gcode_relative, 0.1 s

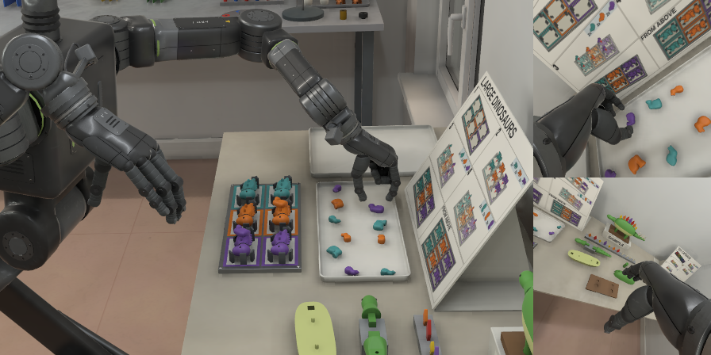R 357 -398 312, 0 0 -100, 100 0 0, 96, tips 15 -12 123, 21 106 124, 4 106 125, -13 107 122, -28 104 102. L 603 175 41, 0 0 -100, -98 -20 0, 22, tips 15 -21 124, 15 -72 126, 6 -44 74, -10 -41 66, -22 -39 60. Base. Camera 779 -1266 827, -24 86 -46, 97 25 -4

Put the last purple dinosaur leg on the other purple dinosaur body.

T2 G91 G1 X-0.2 Y-0.8 Z-6.9 A0.0 B0.0 C0.0 S22.3
